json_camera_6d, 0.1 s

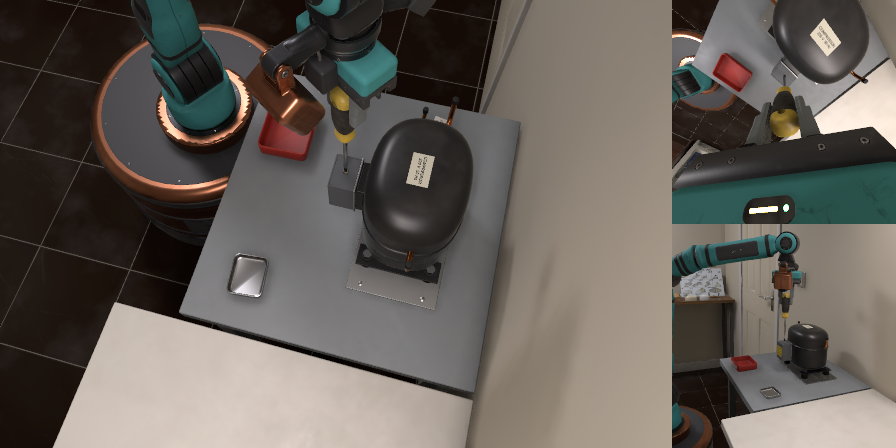R 13 -144 652, 3 37 93, 64 71 -30, 31. Camera 864, -3 -37 -93
{"arm": {"position": [0.013, -0.144, 0.652], "rotation": [0.765, -0.605, 0.220, 0.643, 0.705, -0.299], "gripper": 0.031}}

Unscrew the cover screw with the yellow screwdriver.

{"arm": {"position": [0.011, -0.143, 0.657], "rotation": [0.224, -0.908, 0.354, 0.974, 0.199, -0.108], "gripper": 0.022}}
